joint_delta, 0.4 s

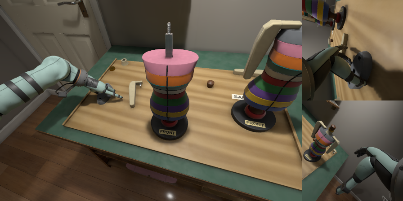R joints 112 117 -41 111 143 -108 62, 422 -372 407, 17 2 -98, 98 8 18, 81, tips 13 -20 98, 18 98 99, 3 99 100. L joints 44 83 -26 90 132 -68 -69, 576 383 22, 40 8 -91, -7 100 6, 79, tips 13 6 104, 22 -116 86, 4 -55 100. Torso joints 110. Base. Head 18 31. Camera 243 28 444, 60 27 -75, 30 -95 -10

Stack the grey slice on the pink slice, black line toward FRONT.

R500500500500500499501500t500500500i500500500m500500500 L557447493399604310375485t499492501i500500500m500506498 B500500500 E499500
